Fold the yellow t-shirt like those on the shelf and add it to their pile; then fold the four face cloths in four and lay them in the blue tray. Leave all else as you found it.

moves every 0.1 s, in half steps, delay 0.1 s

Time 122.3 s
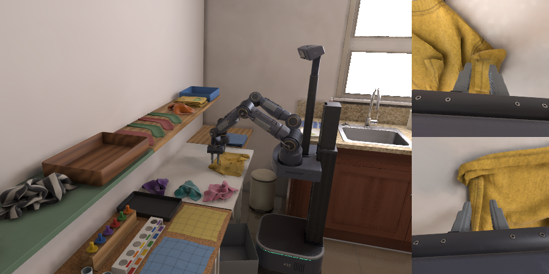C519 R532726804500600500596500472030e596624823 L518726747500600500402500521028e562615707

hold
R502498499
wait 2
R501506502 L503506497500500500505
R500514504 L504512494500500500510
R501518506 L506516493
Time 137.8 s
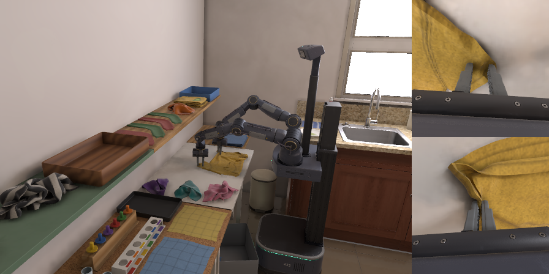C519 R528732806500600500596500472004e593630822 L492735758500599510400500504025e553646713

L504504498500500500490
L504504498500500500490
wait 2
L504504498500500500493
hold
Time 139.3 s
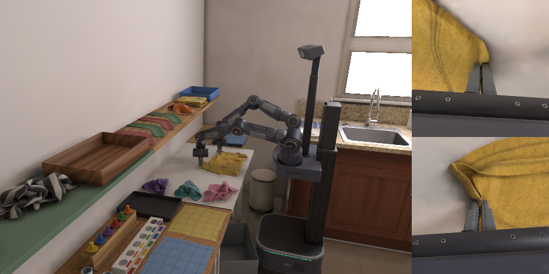C519 R528732806500600500596500472004e593630822 L492735758500599511400500504002e553645713

hold
R504492498502500504500 L514478496501504506500
R508486499504500509500 L522454495500508511500
R510480498503500512500 L525434493502510514500
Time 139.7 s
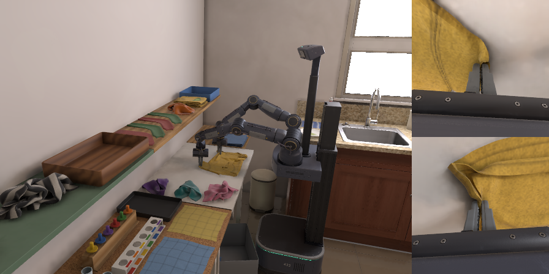C519 R529731806498600501596502472004e594627823 L493732757498599511400497505002e554637711

R512480497503500512500 L529434492502510514500
R514482496503500512500 L537438489500510515500
R516482496504500514500 L549444488497510514500
R517482495504500514500 L555446485497508514500
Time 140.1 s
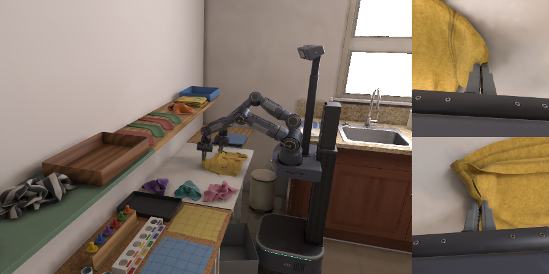C519 R531727806488599503595512472004e597620823 L501719755487599511402486513002e559618706

R519482494503500512500 L556448485498508516500
R521486493505500511500 L562462482498510516500
R522490495505500513500 L568478482497510514500
R523492492504498516500 L572486480497508514500
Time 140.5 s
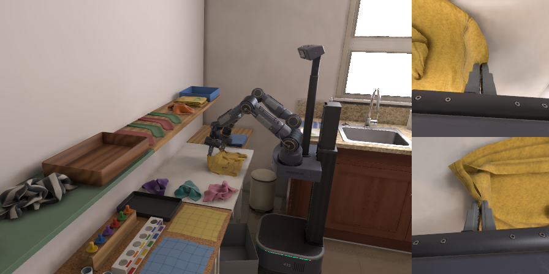C519 R535725805481598506594520472004e601613821 L511711752478597511405476519002e569603704

R525494492504500514500 L574488479500508515500
R523500492504500514500 L572502480497510514500
R519506494503500512500 L570520481495512513500
R520510496505500511500e496484471 L570530481493512514500
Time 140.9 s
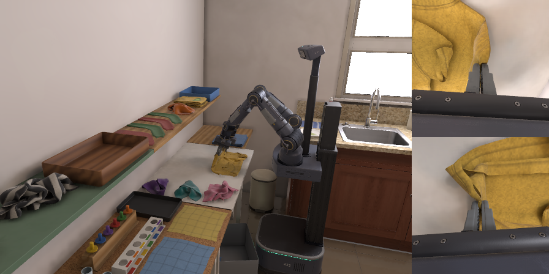C519 R539725803470595508591531473004e602607816 L527712748468594512410466526002e580594709

R520510496505500511500 L570534481493512514500
R517512493503500512500 L566540482495512513500
R513514495502500510500 L556550485496510510500
R509518496503500507500 L551556487498508510500
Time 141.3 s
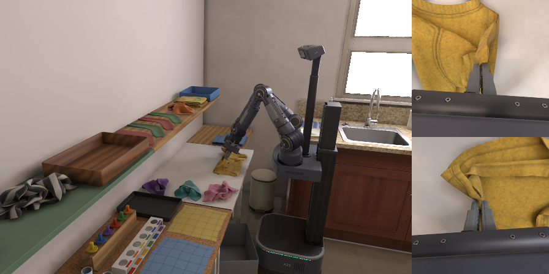C519 R542727802463592511589538474004e600604808 L540720745461591511415459535002e594595729

R509518496502500506500e484506472 L545550487499508507500
Re489506485 L531530491498506505500
hold
hold
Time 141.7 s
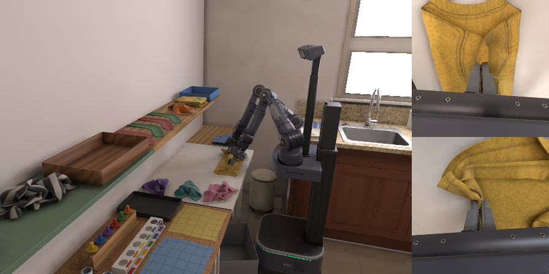C519 R544730802461591511588541475004e598605804 L546727743458590512418457538002e603603744

R502500499 L501500497
hold
hold
hold
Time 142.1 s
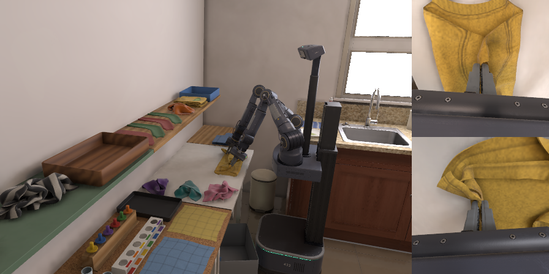C519 R544730802461591511588541475004e598605804 L546727743458590511418457538002e603603744

hold
L500498500503500501500
R504500498
hold
hold
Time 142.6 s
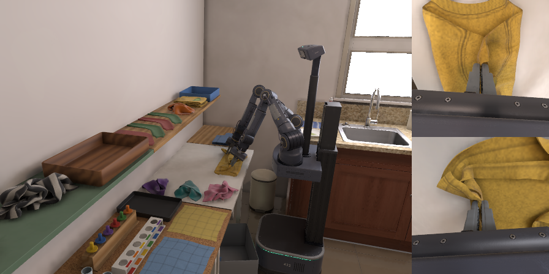C519 R544730802461591511588541475004e598605805 L546727743458590512418456538002e603603744

hold
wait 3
R502498499498500494507e497498488 L504502498498498496510
R500498500498500490500e498502496 L506502498499498492507
R497498497496500486519 L506502498500496489514
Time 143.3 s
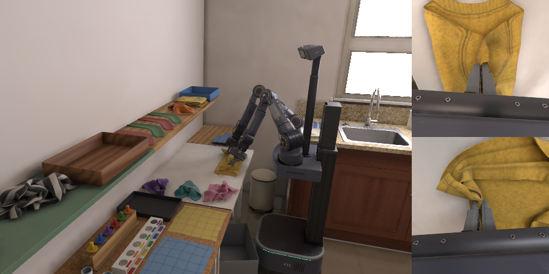C519 R544730802465593510590536474015e598605803 L547728743461591511416460537012e601602742

R499500498495500483500 L507502497498496486500
R503500501494500481512 L507502497497494484513
R502500499493500479500 L507500497497494484500
R501500497493500479500 L507502497497494484500
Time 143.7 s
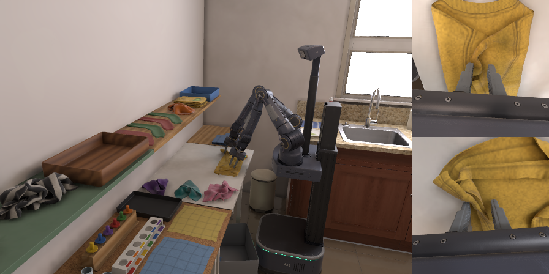C519 R543730802477597507593524473034e600610816 L548728742469595509412468535025e590598730

R506502498492500477500 L511504495497496484500
R509506496494500476500 L515506494495498483500
R513508495494500476500 L521506493495500483500
R515508494492498477500 L521506493497500482500
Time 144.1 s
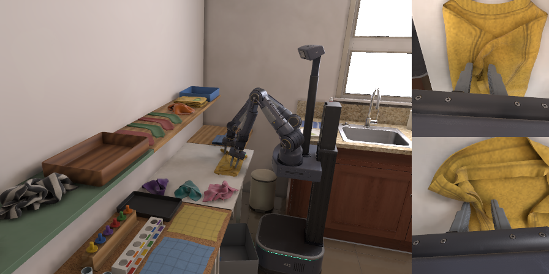C519 R545732802495600502596505472034e599616822 L551729742482598505408482534025e580598718

R527504493496500484500 L529504492497500482500
R540500487 L535502490496500486500
R550496485500500500500 L541502489497502488500
R553492486 L542500486497500488503
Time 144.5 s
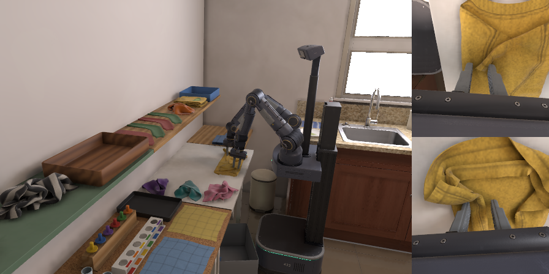C519 R553732799500600500596500472034e600616823 L558730740492600502407492535025e576599712

R548474486500512500500 L525482487498500490500
R549452483500524500500 L508460488498500494507
R549438483500532500500 L498448486498500496500
R550436485500534500503 L496444486498500494504
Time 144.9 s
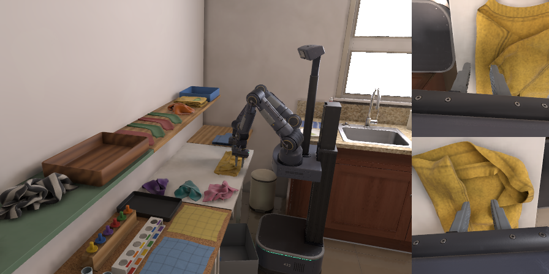C519 R562724797500600500591500459034e607606821 L560724737496600501406496535032e577595704

R549436483500532500500 L496446486499500494500
R548440484500530500500 L495446489500500496500
R532460488500520500500 L499464492499500498500
R516482496499510498500
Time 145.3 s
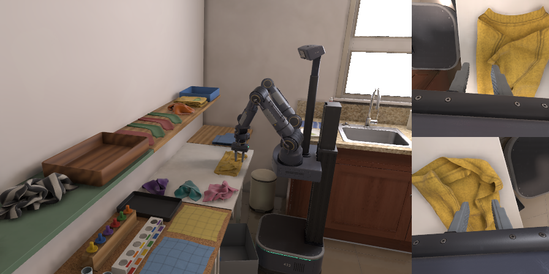C519 R571713794499600500581501442037e617595818 L559714735499600500406499535036e579591695

hold
R500500500
hold
hold
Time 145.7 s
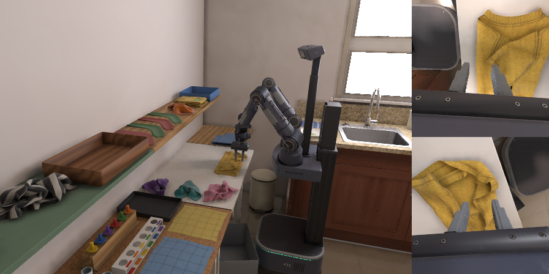C519 R571713794500600500581500441037e617595818 L559714735500600500406500535036e579591695

hold
R498498481499510503500 L485498496501514497500
R494498461499522503500 L470498491501526497500
R491500449498528505500 L461498486501532497500
R491500449498528505500 L464498487504534498500
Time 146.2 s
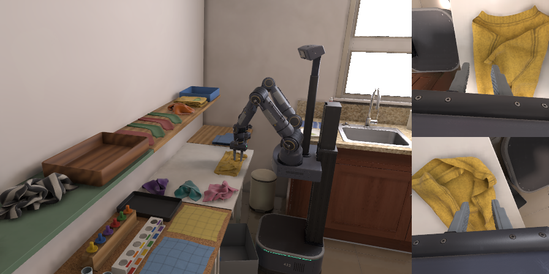C519 R570713789499600499574500433037e615594814 L555714734501600500411501545036e576593691

R495500452497526503500 L464498487504534498500
R492500451497526503500 L464498487502534499500
R492500451498528505500 L462498488501534497500
R491498449498528505500 L463498490501536497500
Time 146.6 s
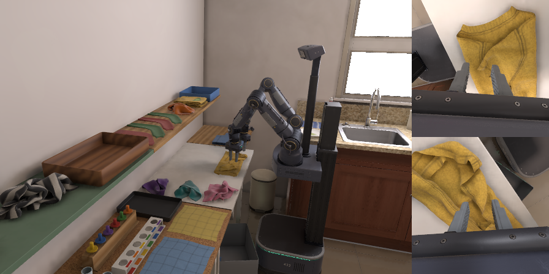C519 R568713778494600498558502419037e611593807 L546713731503600502427501568036e572597685

R493498453497528503500 L465498489504534498500
R492500451495528504500 L465498489504534498500
R493500453496526506500 L464498487502534499500
R492500451498526505500 L462498488501534497500
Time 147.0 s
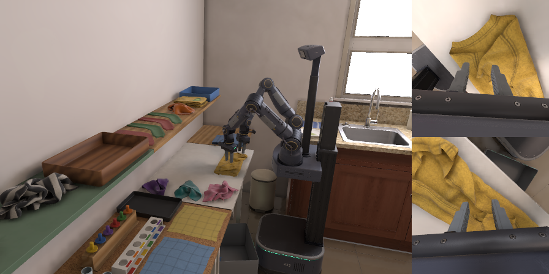C519 R566713769492600497543501410037e609592799 L539713729505600503443501582036e568601681

R493498453498526505500 L465498489501534497500
R492498451498528505500 L465498489502534499500
R492498451497528503500 L465498489502534499500
R491502449497528503500 L465500489504534498500
